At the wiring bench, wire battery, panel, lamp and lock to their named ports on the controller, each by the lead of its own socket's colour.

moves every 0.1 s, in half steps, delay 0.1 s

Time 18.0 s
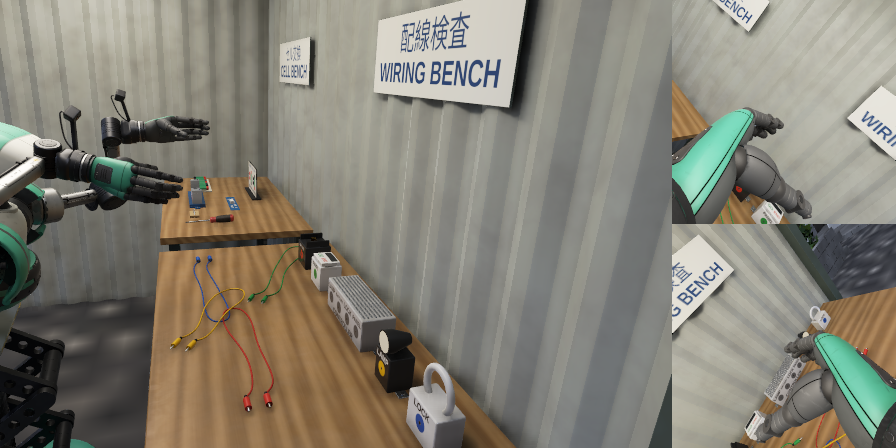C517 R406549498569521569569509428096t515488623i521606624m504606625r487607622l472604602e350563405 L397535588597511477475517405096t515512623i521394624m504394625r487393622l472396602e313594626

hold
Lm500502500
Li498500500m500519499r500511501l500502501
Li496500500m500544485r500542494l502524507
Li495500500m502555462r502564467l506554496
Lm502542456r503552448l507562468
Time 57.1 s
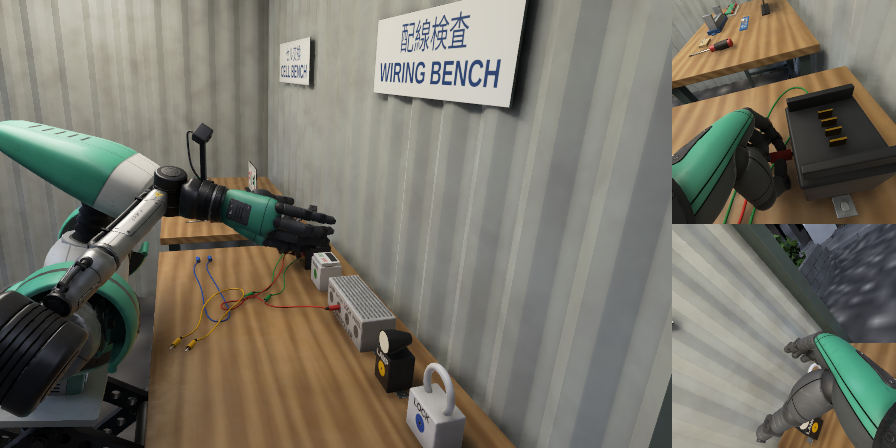C517 R487548438576521561561509421096t515488623i521606624m504606625r487607622l472604602e423563351 L471643624536592519548499412000t512464605i518442609m506455562r490457556l478458551e383585588

L525500502
hold
hold
hold
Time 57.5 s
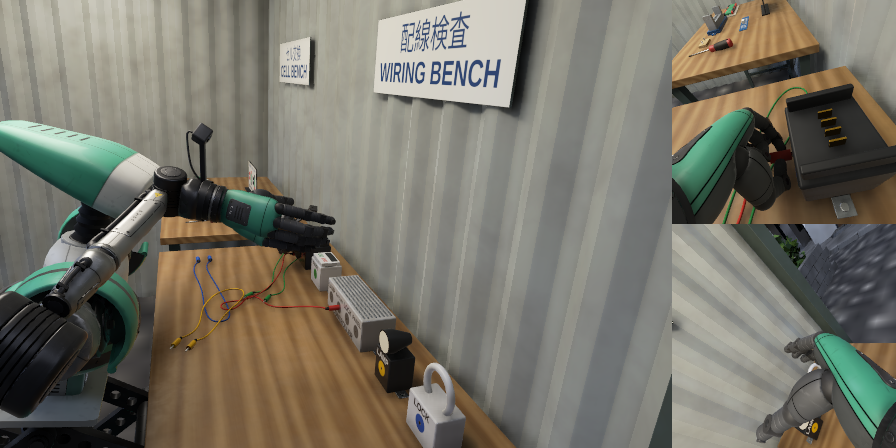C517 R487549438576521561561509421096t515488623i521606624m504606625r487607622l472604602e423563351 L471644624536591519548500412000t512463605i518442609m506455562r490457556l478458551e383585588

L526498503
L525498506
hold
L523500502500504500500
L513500500500512500500
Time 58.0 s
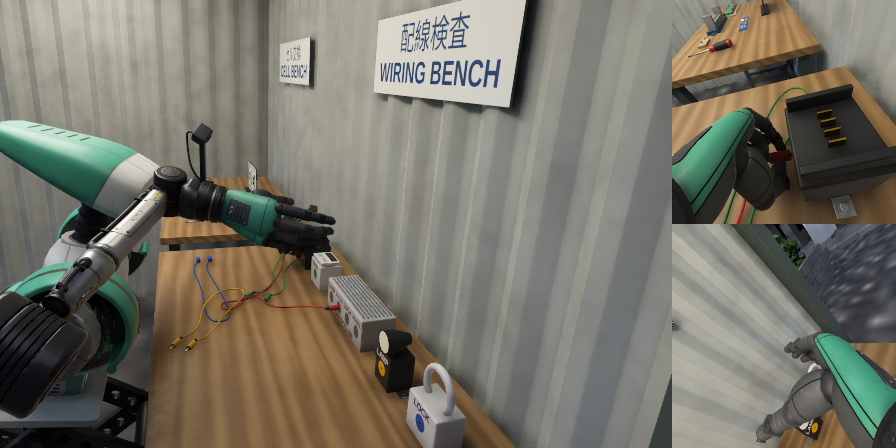C517 R487549438576521561561509421096t515488623i521606624m504606625r487607622l472604602e423563351 L471643624536592519547500412000t511463605i518442609m506455562r490457556l478458551e383585588

L504500498500520500500
L499500498500520500500
L498498496500516500500
L501498497
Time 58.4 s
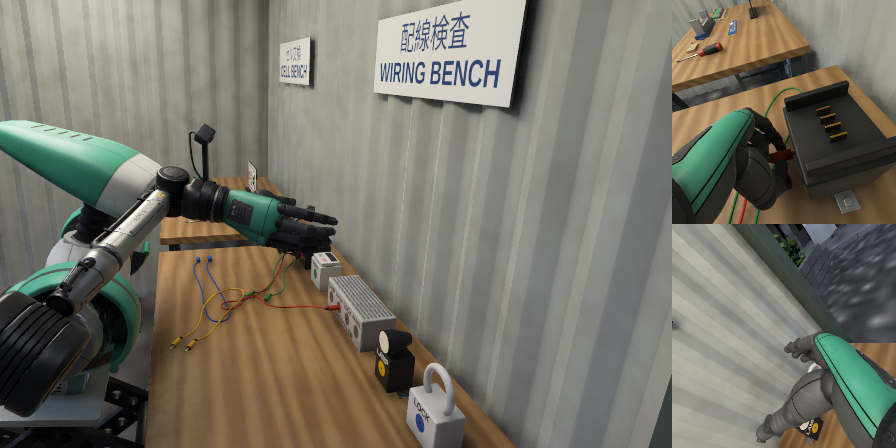C517 R488549438576521561561509421096t515488623i521606624m504606625r487607622l472604602e423563351 L470644624537591515539499408000t513464605i518442609m506455562r490457556l478458551e379586589

L503498496
hold
hold
L504498498t506478486i505523483m500500501
Lt505489494i503512492m500501505r500501502l500500502
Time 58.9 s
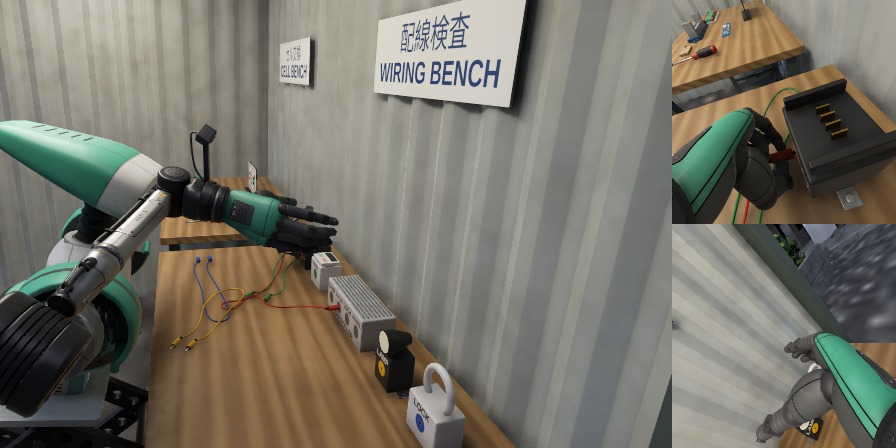C517 R488549438576521561561509421096t515488623i521606624m504606625r487607622l472604602e423563351 L470644624538591514536499407000t514464606i518442609m506455562r490457556l478458551e377586589

Lt503502500i500498498m500502508r500501505l501503505
Lt503508502i498492499m500500506r500502505l501504506
L501498497500504500500t502509502i495492498m500500506r500501504l501502506
L495500498501506502500i497493499m500500505
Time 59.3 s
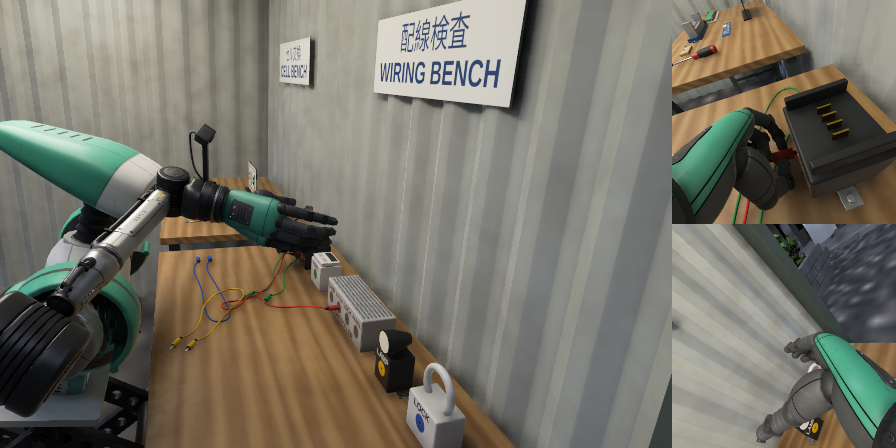C517 R488549438576521561561509421096t515488623i521606624m504606625r487607622l472604602e423563351 L470644624538591514536499407003t517466606i520439608m506457569r490458561l479461555e377586589

L488500499500506500500t500502499i499498500r500500502l500499503
L488498499500506500500r500500502
L493500499t500499499r500500502
Li500501500r500500502
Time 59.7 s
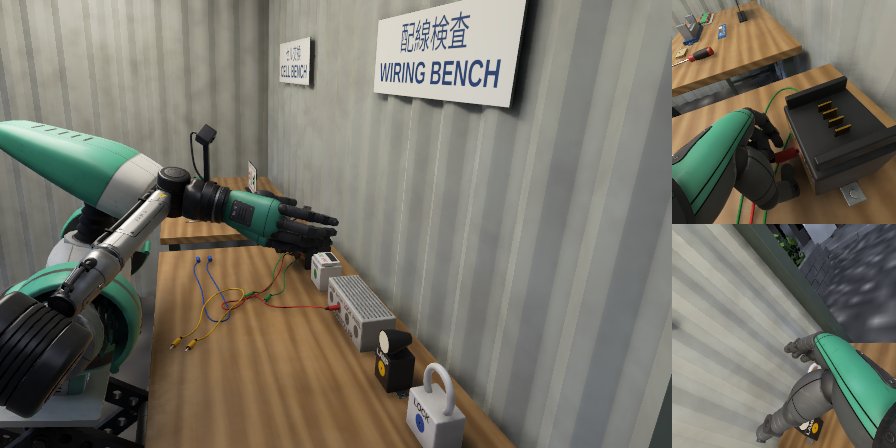C517 R488549438576521561561509421096t515488623i521606624m504606625r487607622l472604602e423563351 L469644623538592513532500405012t518473607i517433607m506457574r490459563l478461559e374586590

hold
Lr500501501
hold
Lr500501501
hold
L499498498
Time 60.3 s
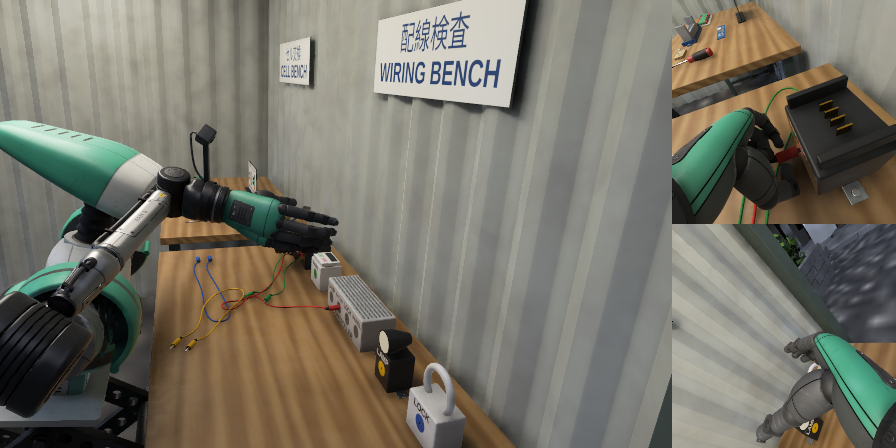C517 R488549438576521561561509421096t515488623i521606624m504606625r487607622l472604602e423563351 L468644623538592512532500405011t518472606i517434608m506457574r490460566l478461560e374586590

hold
hold
L498500501
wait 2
L499500498t500495500i501505500
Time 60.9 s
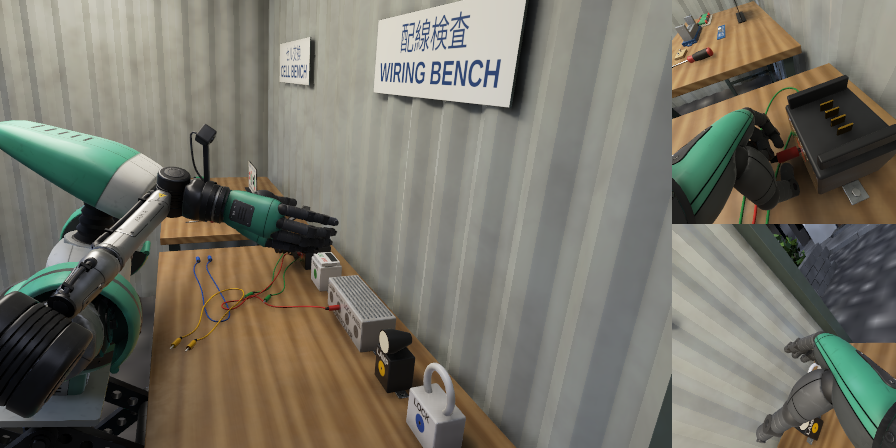C517 R488549438576521561561509421096t515488623i521606624m504606625r487607622l472604602e423563351 L468644623538592512532500405011t518472606i517434608m506457574r490460566l478461560e374586590

hold
L499500498
L499500498i500505500
Lt500499500i500505500
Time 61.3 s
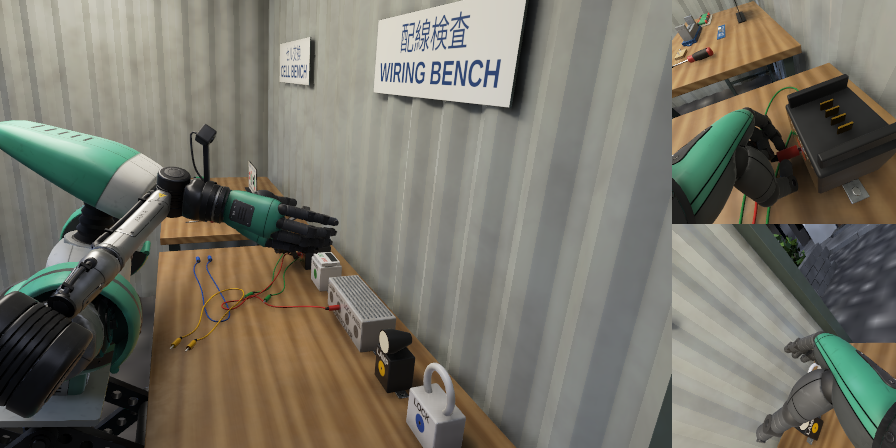C517 R488549438576521561561509421096t515488623i521606624m504606625r487607622l472604602e423563351 L468644623538592512532500405004t518467606i518439608m506457574r490460566l478461560e374586590

Lt500499500i500505500
Lt500500499i500502499
Lt500495497i501505497m500500498r500500498l501500498
Lt501490495i502509494m500500497r500500497
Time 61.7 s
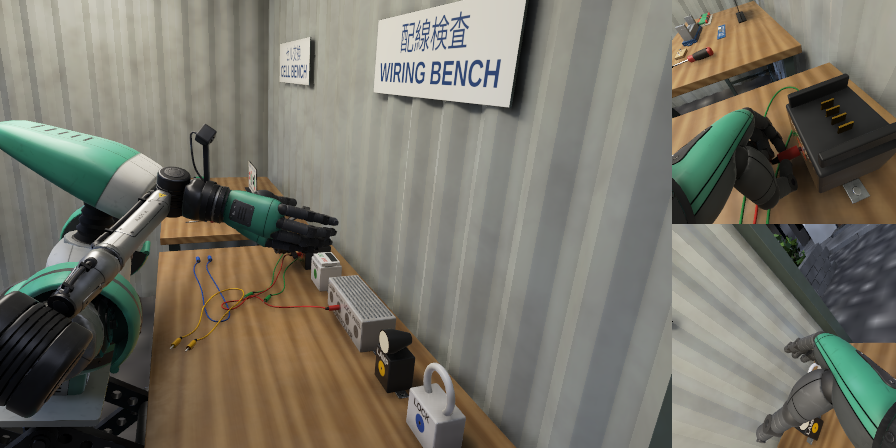C517 R488549438576521561561509421096t515488623i521606624m504606625r487607622l472604602e423563351 L468644623538592512532500405002t518467606i518442608m506457574r490460566l479461560e374586590

Lt501489494i502511493m500500497l501500497
Lt501489495i502512494m500500497r500500497
L502498499500498500500t502482490i504518489m500500497r500500497l500500497
L504498498500496500500t503477486i505522484m500500497r500500497
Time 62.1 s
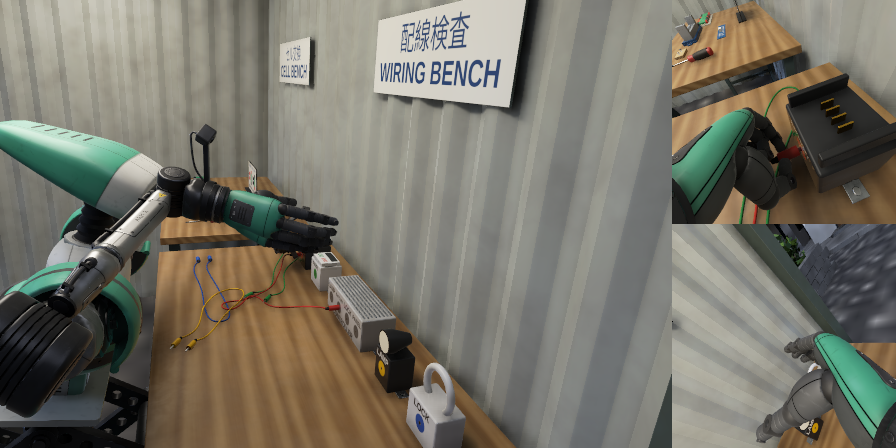C517 R488549438576521561561509421096t515488623i521606624m504606625r487607622l472604602e423563351 L468644623538592512532500405001t518465606i518442608m507457570r490460563l479460557e374586590

L505498497500494500500t503477485i505523483m500500497r500500497l500500498
L511498499500492500500t504476484i506524482m500500497r500499497l501499498
L517498499500490500500m500500497l501499498e528488494
L522496499502488499500m500500497r500499498l500499498
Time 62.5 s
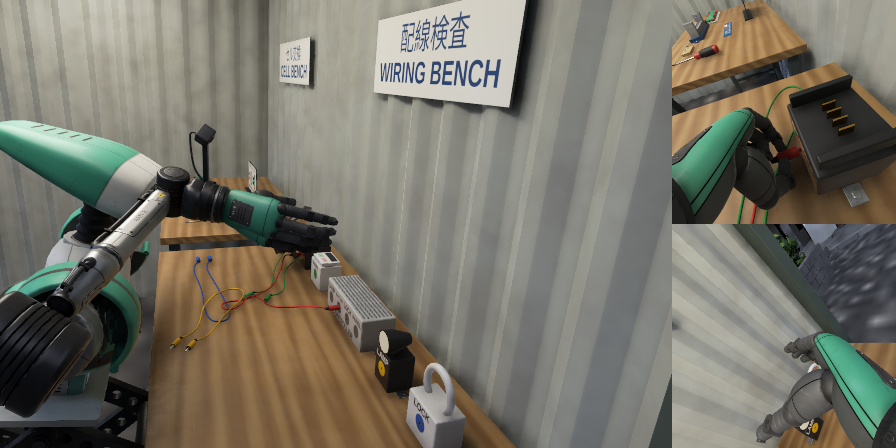C517 R488549438576521561561509421096t515488623i521606624m504606625r487607622l472604602e423563351 L468644623537592514537500407000t517465606i518442608m507457566r490460559l479460554e376586589

L522496501502490499500r500499498l500500498
L523498502499494498500
L523498502499498498500m500499499l500499499
Lr499499499
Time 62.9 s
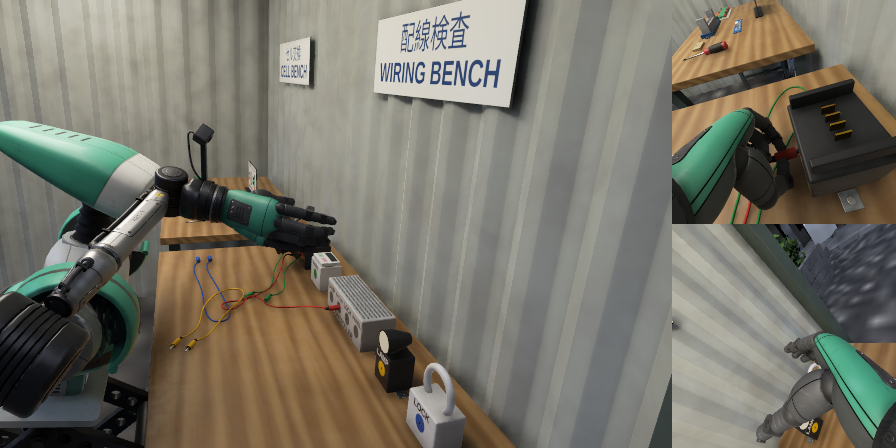C517 R488549438576521561561509421096t515488623i521606624m504606625r487607622l472604602e423563351 L469644623536592517543499410000t515464605i518442609m507457564r490459557l479459552e380585588

hold
hold
L512498503
L512498507
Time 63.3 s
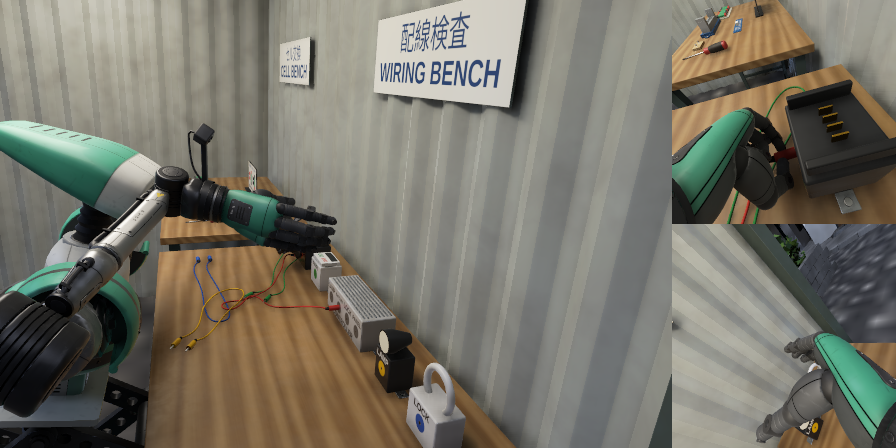C517 R488549438576521561561509421096t515488623i521606624m504606625r487607622l472604602e423563351 L470644623536592517543500410000t515464605i518442609m507456563r490458556l478458551e381585588

hold
L512498501500502500500
L506498499500510500500
L501498497500520500500
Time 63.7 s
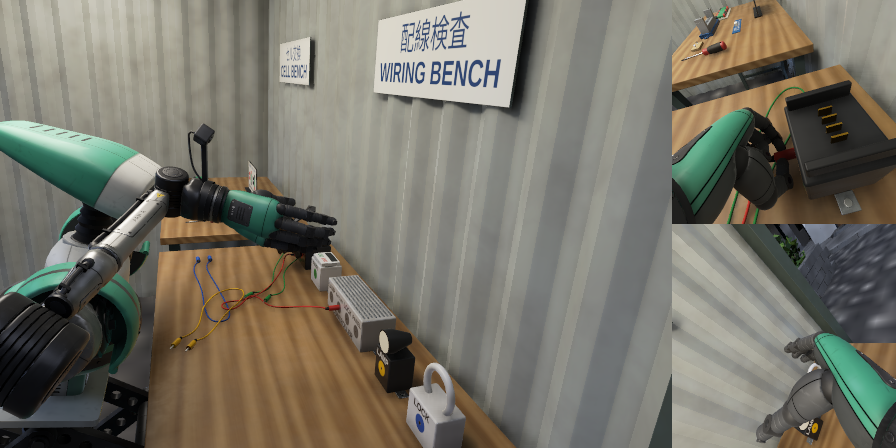C517 R488549438576521561561509421096t515488623i521606624m504606625r487607622l472604602e423563351 L470644624537592516541500409000t515464606i518442609m507456563r490458556l478458551e380585588

L496498497500522500500
L496498497500516500500
L496498497500508500500
hold
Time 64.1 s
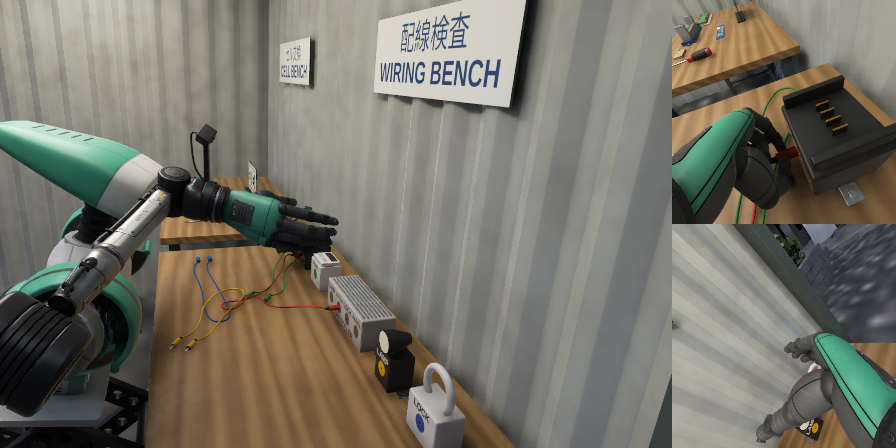C517 R489549438576522561561509421096t515488623i521606624m504606625r487607622l472604602e423563351 L470644624538592512531499405000t518464606i518442609m507456563r490458556l478458551e375586589

hold
L501496497t502481488i504519487r500499500
L502496499t500493497i501507497
Lt500501500i500499500r500501500
Lt500502500r500501500
